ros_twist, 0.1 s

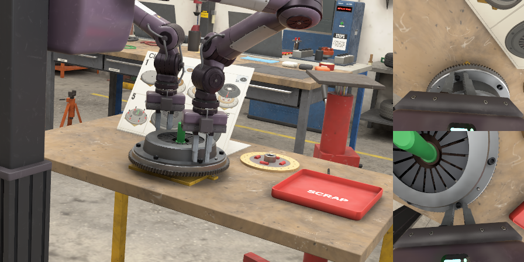R 350 -201 872, 1 0 -100, 64 -76 0, 20. L 473 7 872, 0 0 -100, 65 -76 0, 20. Base. Camera -870 -909 1296, 83 50 -24, 53 -84 9

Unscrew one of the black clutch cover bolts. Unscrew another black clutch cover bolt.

right_twist: {linear: {x: -0.008, y: 0.000, z: 0.001}, angular: {x: 0.02, y: -0.02, z: -0.94}}
right_gripper: {position: 0.000}
left_twist: {linear: {x: -0.002, y: -0.003, z: 0.002}, angular: {x: -0.02, y: -0.07, z: -0.97}}
left_gripper: {position: 0.000}
cmd_vel: {linear: {x: 0.000, y: 0.000}, angular: {z: 0.00}}
